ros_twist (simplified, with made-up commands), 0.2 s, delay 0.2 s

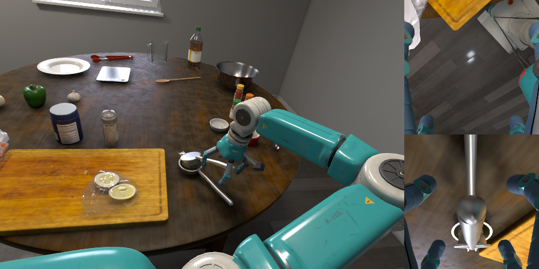R 419 -432 1020, 19 11 -98, 26 95 16, 89, tips 0 -51 123, 51 0 123, 0 51 123, -51 0 123. L 350 188 1211, 0 0 -100, 0 -100 0, 126, tips 0 73 123, 73 0 123, 0 -73 123, -73 0 123. Camera -46 -190 1487, 77 -28 -57, -25 -96 13

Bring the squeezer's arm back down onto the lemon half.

right_twist: {linear: {x: -0.036, y: -0.025, z: 0.151}, angular: {x: 0.00, y: 0.00, z: 0.00}}
right_gripper: {position: 0.090}
right_thumb: {thumb_x: 0.000, thumb_y: 0.000, thumb_z: 0.000}
right_index: {index_x: 0.000, index_y: 0.000, index_z: 0.000}
right_middle: {middle_x: 0.000, middle_y: 0.000, middle_z: 0.000}
right_ring: {ring_x: 0.000, ring_y: 0.000, ring_z: 0.000}
left_twist: {linear: {x: 0.000, y: 0.000, z: 0.000}, angular: {x: 0.00, y: 0.00, z: 0.00}}
left_gripper: {position: 0.126}
left_thumb: {thumb_x: 0.000, thumb_y: 0.000, thumb_z: 0.000}
left_index: {index_x: 0.000, index_y: 0.000, index_z: 0.000}
left_middle: {middle_x: 0.000, middle_y: 0.000, middle_z: 0.000}
left_ring: {ring_x: 0.000, ring_y: 0.000, ring_z: 0.000}
